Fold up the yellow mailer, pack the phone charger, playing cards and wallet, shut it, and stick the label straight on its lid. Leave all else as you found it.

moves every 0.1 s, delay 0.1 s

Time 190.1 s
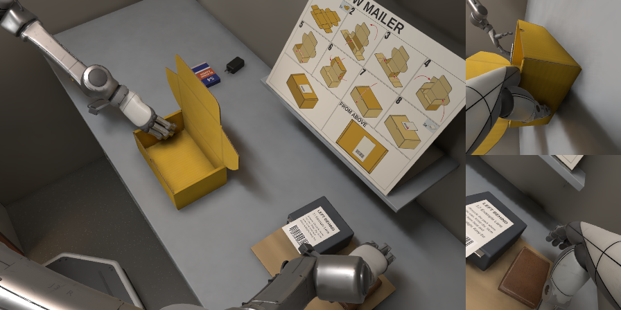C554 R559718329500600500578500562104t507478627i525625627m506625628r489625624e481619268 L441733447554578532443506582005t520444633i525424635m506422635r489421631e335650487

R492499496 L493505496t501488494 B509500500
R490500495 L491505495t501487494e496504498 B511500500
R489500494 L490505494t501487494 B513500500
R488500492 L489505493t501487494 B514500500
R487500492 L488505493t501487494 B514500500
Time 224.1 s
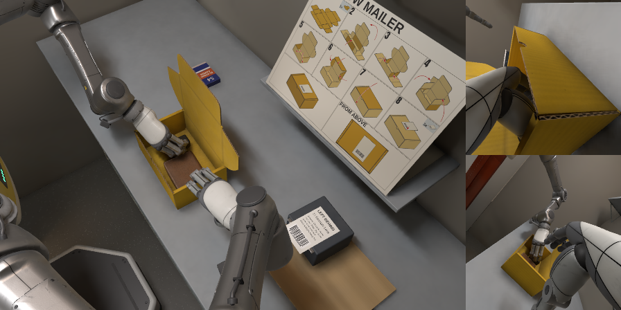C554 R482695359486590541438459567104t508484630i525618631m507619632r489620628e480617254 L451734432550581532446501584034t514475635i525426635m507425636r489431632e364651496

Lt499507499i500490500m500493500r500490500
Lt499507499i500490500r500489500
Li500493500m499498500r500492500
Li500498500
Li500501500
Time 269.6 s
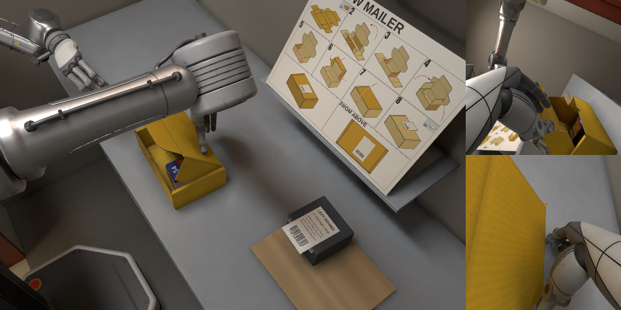C554 R473714421500589455499545589104t508483629i525619631m507620631r489620628e488597357 L403686441561574470472554579021t516468634i525431635m506430635r489429632e287636484

L487474487491505523500
R499499499500501499500 L492476490490507523500
R499499499500502499500 L497478492490510524500
Rt500501500 L506480492491513527500
L515481490491514531500
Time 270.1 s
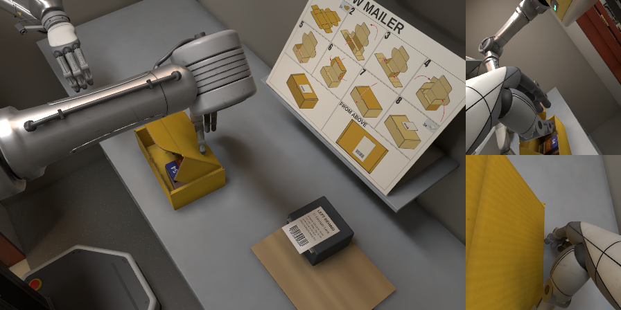C554 R472714421499589454501546589104t508483629i525619631m507620631r489620628e488597358 L398674435518585451459552575021t516468634i525431635m506430635r489429632e303620496

L524482486492515534500
L530482483492515536500
L533484481492514534500
L532488479492512530500
L529494477491510523500
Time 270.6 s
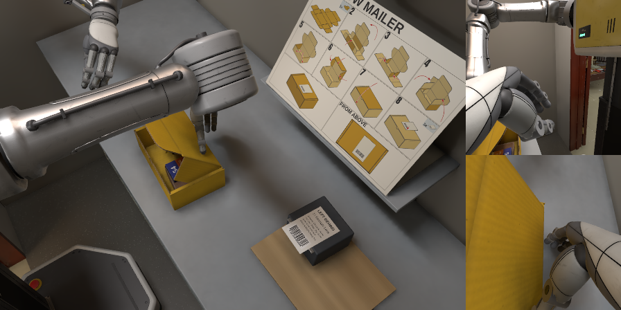C554 R473714421499589454501546589104t508484629i525619631m507620631r489620628e488597358 L411666426454567442452537580021t516468634i525431635m506430635r489429632e345624500

L528500477489508516500
Rt500499500 L527505476487507511500
L526509475486506509500
L521510479488505506500
L514508484491503503500
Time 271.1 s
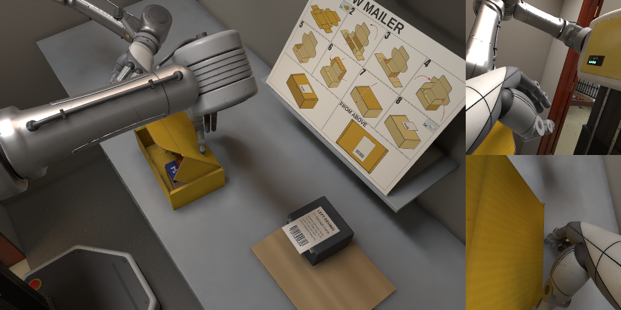C554 R473714421499589454501546589104t508483629i525619631m507620631r489620628e488597358 L424667415434540437454544577021t516468634i525431635m506430635r489429632e370638489

L505504491
L500501497499500499500
hold
hold
hold
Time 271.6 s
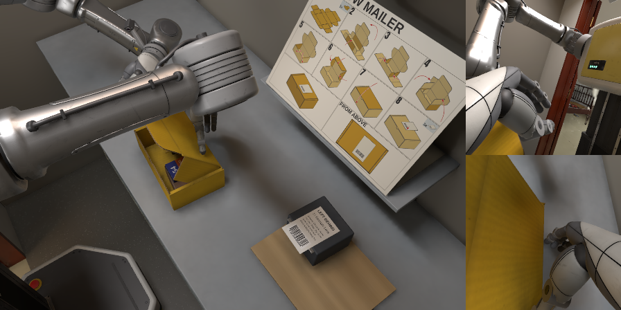C554 R472714421499589454501546589104t508483629i525619631m507620631r489620628e488597358 L426668413433538436455548575021t516468634i525431635m506430635r489429632e372641486

L500499498
hold
L500499498
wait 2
Lt500499500r500501500
L501499502500501501500t501496500i500504500m500504500r500504500
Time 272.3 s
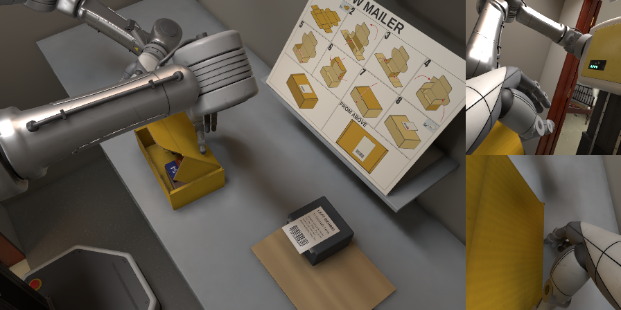C554 R473714421499589454501546589104t508483629i525619631m507620631r489620628e488597358 L426668413433538436455547575021t516468634i525431635m506430635r489429632e372641486

L502499506499501502500t501495500i500505500m500505500r500506500
Rt500501500 L503500510499502502500t501495500i500505500m500505500r500506500
R498500498 L503500511499502502500t501496500i500506500m500505500r500506500
R497500498 L503500510499502502500t501496500i500505500m500505500r500506500
L502500508499502501500t501496500i500506500m500505500r500506500
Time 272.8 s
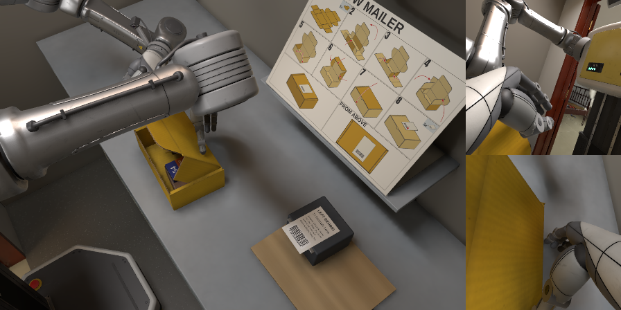C554 R472714421499589454501546589104t508483629i525619631m507620631r489620628e488597358 L428668418430534437455547576008t517462634i525438636m506437635r489438632e375640485

R498499498t500501501 L500501504500502501500t501496500i500506500m500505500r500506500
R498499498 L499503500t501496500i500505500m500505500
L497506498t501496500m500504500
L495509497500500499500t500499500i500502499m500501500
L493511495501499498500t500495498i499505498m500502499
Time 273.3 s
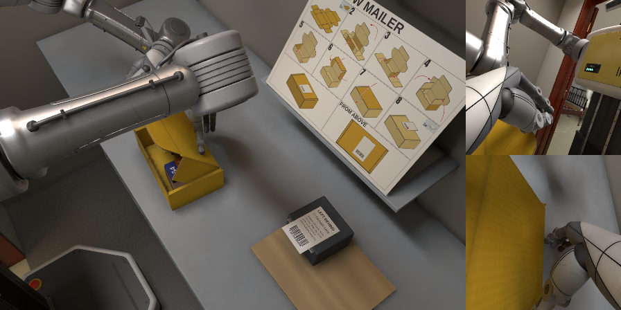C554 R472714420499589454501546589104t508483629i525619631m507620631r489620628e488597358 L428671420429533438456547576000t517456634i525444636m506444635r489444632e375642484

L492512494502499498500t501489496i498508497m500503498
L492514494503498498500t502483494i497510496m500505498
Rt500500499 L493515493504497497500t501492497i499505498m500502499
L494516493506496495500t500498499i500503499m500500501
L494518493507495493500t500499499i500503499
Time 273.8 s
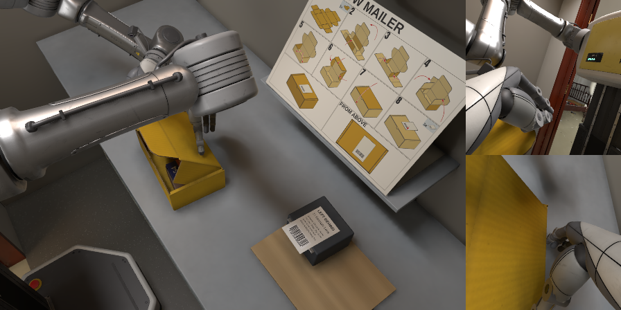C554 R472714420499589454502546589104t508484629i524620631m507620631r489620628e488597357 L424678416432539438456546577000t518454634i525445636m507446635r489443632e371643485

Rt500499500 L495518494508494491500i499502499
L497518494509493490500m500500499
Ri504496502 L499517495509493490500
R497500498500499501500i504494503 L500514496508493492500r499505498
L501509499505495495500
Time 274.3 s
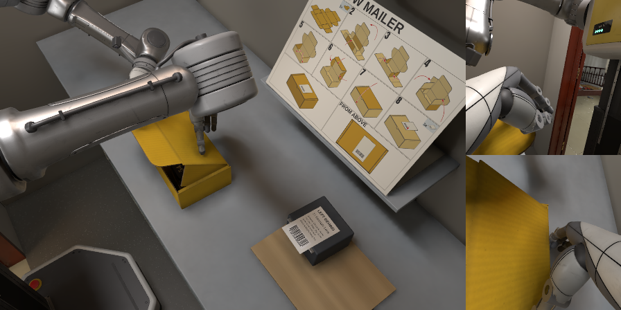C554 R472714421499589455503545589104t508483629i521624629m506620631r489620628e488597357 L421688413446558439456543579000t518456634i525445635m507445635r490439634e363643488

Ri505491504
Ri505490504
Ri506489504
Ri507488505 L504501501
Ri507488505 L504504498501496500500i499503499
Ri507487505 L503508494501494499500
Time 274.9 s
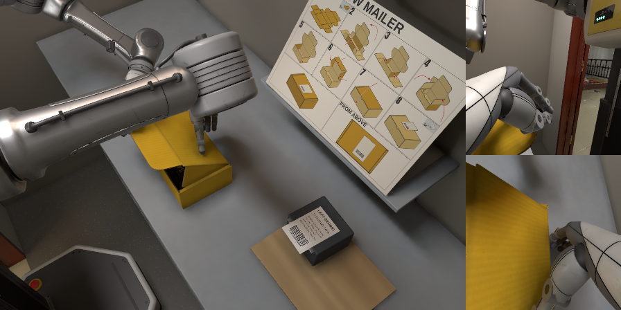C554 R472714421499589455503545589104t508483629i520623629m506620631r489620628e488597357 L421690412450562439456543579000t518455634i525445635m507445635r490439634e362644489

Ri508486505 L503511492501494498500
Ri508485505 L503512491502494497500
L504515493504493495500t500497499i500503499
Ri509485505 L504516496507493493500
Ri509485505 L504513497507494492500
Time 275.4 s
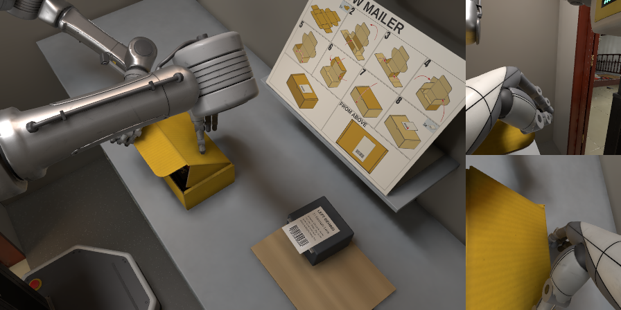C554 R473714421499589455503545589104t508481628i523619631m507620631r489620628e488597357 L422697408461568438452542577000t518456634i525445635m507445635r489441633e358647488

Ri508487504 L504510498506494493500
Rt500504501 L503506500504496496500
Ri504490503 L502501501
Rt501505502i503492502
Ri503494502
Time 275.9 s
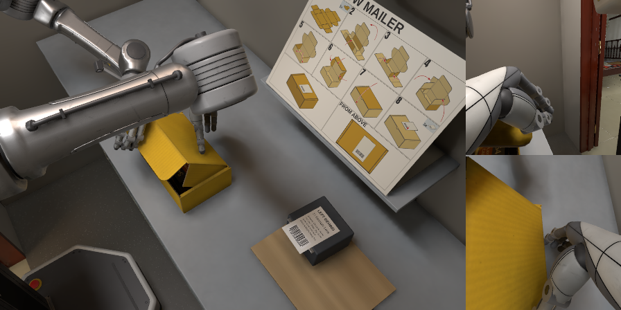C554 R472714421499589454503546589104t508481628i529615633m507620631r489620628e488597358 L423701407468574440452541577000t518456633i525445635m507445635r489443632e356648488

Rt501505502i502495502
Ri502496501 L502499500502498499500
Ri501496501 L504502496504494497500
Ri500497500 L506504493507491495500
Rt501505501i500498500 L507507494508491492500
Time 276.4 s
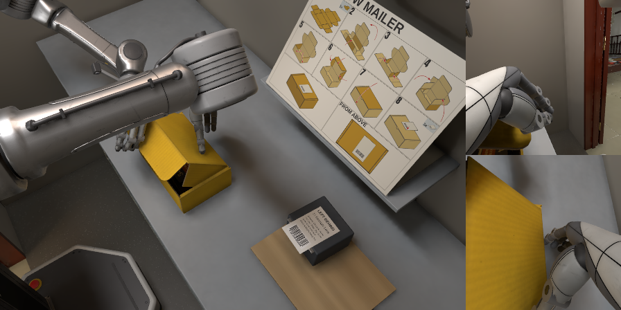C554 R472714421500589453502547588104t508482629i528615633m507620631r489620628e488596358 L424702406475578443448539576000t518456633i525445635m507445635r489446631e354647489

Ri499499500 L508510497508492491500
Rt501505501 L509511500507493491500
R498501498i499500500 L510510503507495491500
L511502504506496493500
Ri500501500 L511494505506497495500
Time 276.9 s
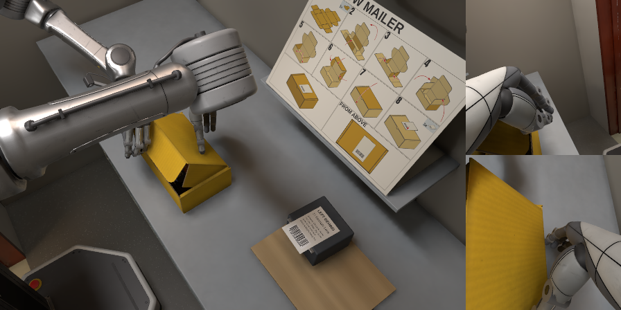C554 R472714420499589453501547589104t508484629i526616632m507620631r489620628e488596358 L429708407492587452446537575000t518455633i525445635m507445635r489446631e351648489

Ri500501500 L511490505505498496500
L511490506505498496500
Ri500501500 L510492506504498496500
Rt500502501 L510494506504498496500
Ri500501500 L508496505503498496500
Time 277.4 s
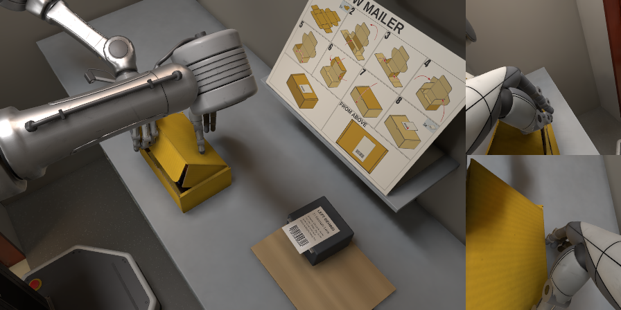C554 R472714420499589454501546589104t508485629i525618632m507620631r489620628e488596358 L434704410500591459445535576000t518455633i525445635m507445635r489445631e353643492

Ri500501499 L506496503502498497500
Rt500501501 L504497501
hold
hold
Rt500501500i502501500
L501499500501500499500
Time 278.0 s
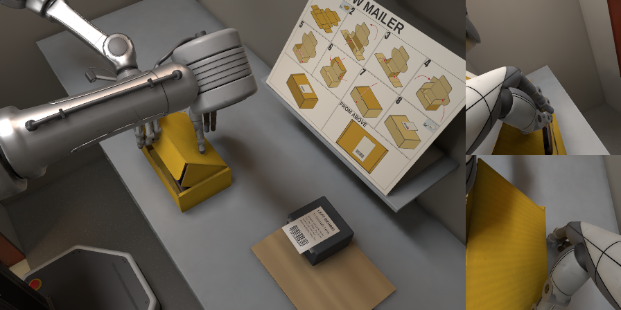C554 R472714421499589454501546589104t508484630i524619631m507620631r489620628e488596358 L436703411503592460445535576000t518455633i525445635m507445635r489445631e353642492

R500501494 L501501501502501498500
R502501491t500501500 L500503501502501497500
R503502490501502500500i502499501 L500505500503500496500
R502501491500503500500i502497501 L500507500503500496500
R499500492499507501500i501496502e501501499 L499508499503499496500
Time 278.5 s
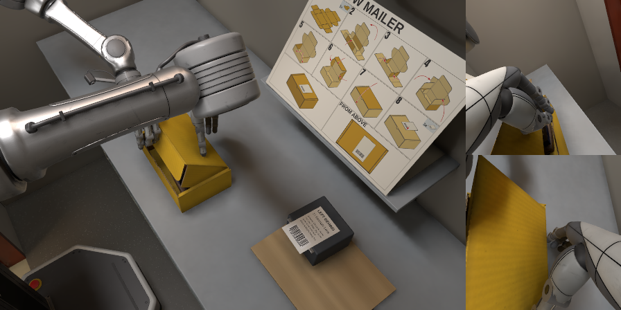C554 R473714418498589454503546589104t508484630i525623630m507620631r489620628e489596355 L436706412507593464448535578000t518455633i525445635m507445635r489444632e351643492

R495500494498512501500t500499500i501494502e500502499 L498509498502499497500
R493500496498514500500e499502501 L498510498502499497500
R493500497499514500500i501493502 L498510498502499497500e495510495
R493500497501513500500i500493503 L498509498e496511496
R493501497501511500500i500493503 L499508498501498499500
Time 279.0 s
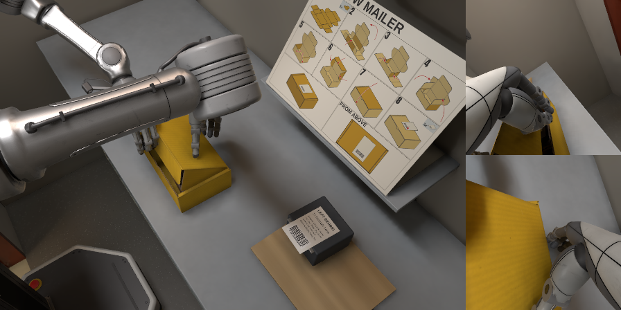C554 R471714417487588455524547585104t508482629i525621630m507620631r489620628e490597354 L434711411513593467449535579000t518455633i525445635m507445635r489444632e348647490

R494501497502510500500t500501500 L500507499501498499500
R493502497503509500500i501492503 L499508499501498499500
R493502496503509499500 L499509498502498498500
R493503496504508498500 L498509498502498497500
R493503497504507498500t500502500i500491502 L498508498502499498500
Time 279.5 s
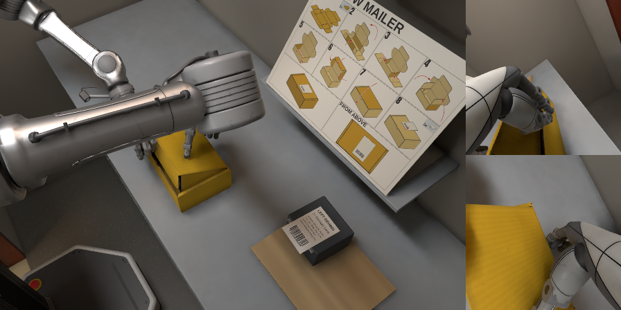C554 R468714417482590461539543582104t508482629i525621630m507620631r489620628e492601350 L433715410518594470449535578000t518455633i525445635m507445635r489445631e346650489

R494502497503505499500 L499506498501499499500
R495502497502503500500t500503501i500491503
Rt500502500i501496501r500499500 L501501500500499500500
Rt500505501i500497501m500498500r500495502
Rt500509503i500495502m500497501
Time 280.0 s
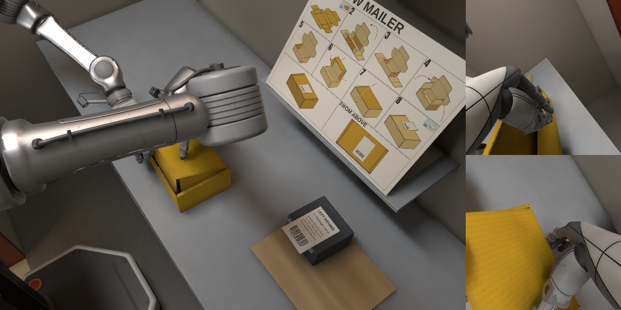C554 R467715417481591464543541581104t508483628i524621630m507619631r489619628e492603348 L433717409519594471449535578000t518455633i525445635m507445635r489445631e345651488

Rt500511504i500493503m500497501
Rt500512503i500491503m500497500r500499501
R498502498502502499500t500510503i501492503m500499500 L498497499
R498503498504505498500t500508502i501493503r500499501 L492496496
R497504497506508497500t499505501i501495502e502513492 L486494494
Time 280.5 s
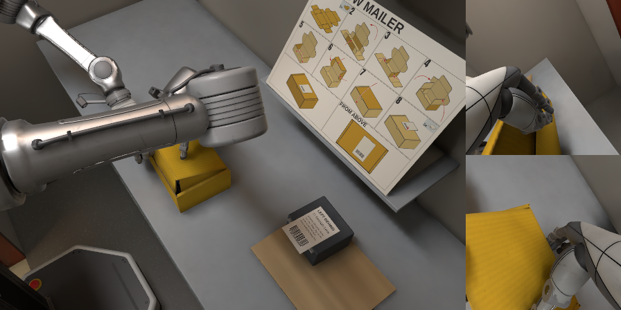C554 R467715417480592467546539580104t509488631i525619631m507616632r489615630e493604347 L431717409519594471448535578000t518455633i525445635m507445635r489445631e344650489

R496504497507510496500t499502500e502518489 L481493493
R495505497507510495500t499499500i500499501m500501501r500499501e502523486 L481491498
R494506498508510494500t499497499e500525489 L482489504501500499500
R493506498508509494500t499497499i500501499m500502499r500506496 L481487512501500498500
R493506499508507493500t499495499i500502499m500503499r500506496 L479484519502501497500
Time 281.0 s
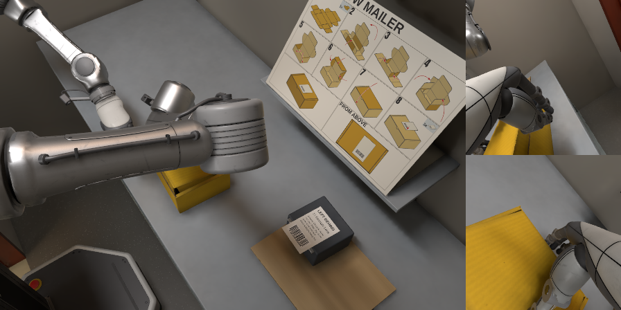C554 R466717417484597482562524575104t508486630i525617632m507617633r489615631e493614341 L421712410521594472449535578000t518455633i525445635m507445635r489445631e336644493

R494506499508505494500t499496499 L479484522502501497500
R496504498506503496500t500496499 L484488516502500498500
R498502498 L493495507501500499500
hold
hold
